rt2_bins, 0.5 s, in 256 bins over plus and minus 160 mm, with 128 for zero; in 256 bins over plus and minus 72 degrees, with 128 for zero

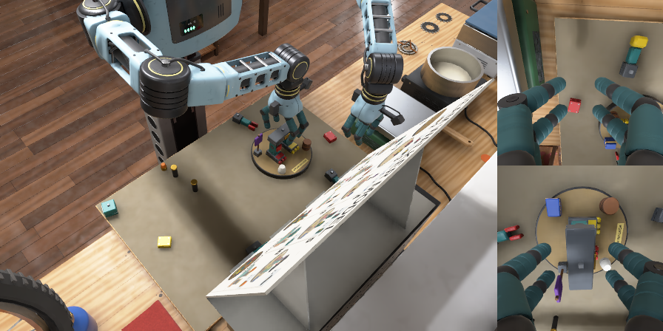R 407 29 982, 3 -1 -100, 100 4 3, 63, tips 19 -40 131, 19 39 131, -19 40 131, -19 -39 131. L 553 171 986, 0 0 -100, 3 -100 0, 31, tips 19 24 131, 19 -24 131, -19 -23 131, -19 23 131. Base. Camera 853 -526 1796, -42 40 -81, 67 74 2

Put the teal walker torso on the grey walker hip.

0 156 88 145 135 128 87 109 128 128 128 128 128 128 128 128 128 128 128 128 128 128 128 128 128 128 184 128 128 128 128 128 128 128 128 128 128 128 128 128 128 128
